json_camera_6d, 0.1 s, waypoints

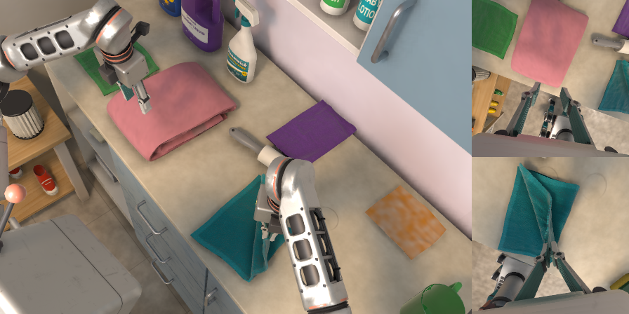R 79 180 1013, -8 52 85, 98 19 -2, 3. L -242 -140 1048, 1 43 90, 76 58 -29, 50. Camera 1050, 8 -52 -85
{"right": {"position": [0.079, 0.180, 1.013], "rotation": [0.175, -0.831, 0.527, 0.981, 0.192, -0.023], "gripper": 0.003}, "left": {"position": [-0.242, -0.140, 1.048], "rotation": [0.651, -0.686, 0.325, 0.759, 0.585, -0.286], "gripper": 0.050}}

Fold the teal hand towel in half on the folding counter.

{"right": {"position": [0.000, 0.160, 1.011], "rotation": [-0.035, -0.851, 0.524, 0.996, 0.014, 0.088], "gripper": 0.000}, "left": {"position": [-0.241, -0.140, 1.049], "rotation": [0.651, -0.686, 0.325, 0.759, 0.585, -0.286], "gripper": 0.050}}
